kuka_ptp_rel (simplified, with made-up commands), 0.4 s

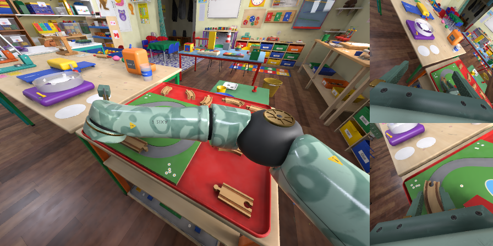R joints 119 -20 -92 73 -150 65 44, 597 304 789, 55 57 -60, 72 -69 0, 39. L joints 165 -19 62 137 44 124 -128, 398 466 1025, 82 27 -50, 46 -83 32, 110. Torso joints 42. Base. Head 7 40. Camera 310 11 1073, 76 10 -65, 13 -99 0

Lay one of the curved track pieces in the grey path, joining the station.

R: PTP_REL {A1 -1.01, A2 -0.23, A3 -0.85, A4 -0.11, A5 -1.31, A6 -0.10, A7 1.23}
R: GRIP(29.3)
